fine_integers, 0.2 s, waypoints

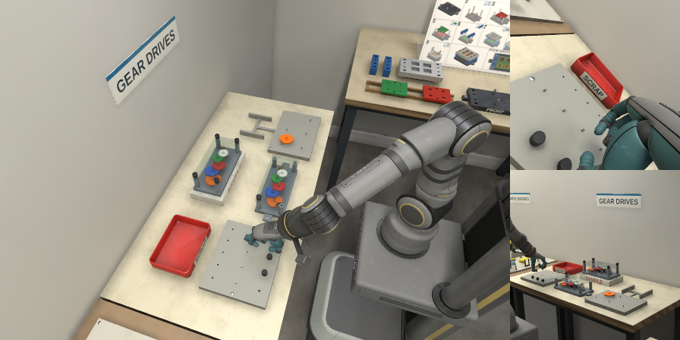R 421 221 59, 4 0 -100, 100 1 4, 14, tips 14 20 91, 14 58 91, 5 36 62. Base. Camera 317 586 791, 21 -62 -75, -95 -31 -1
42089,22100,5924,21901,22149,369,1441,1394,2030,9067,1408,5819,9147,525,3643,6186,0,0,0

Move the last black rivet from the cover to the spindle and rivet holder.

44302,16551,7424,21873,22132,428,1470,1356,1939,9073,1386,5895,9126,525,3645,6227,-3,4,2
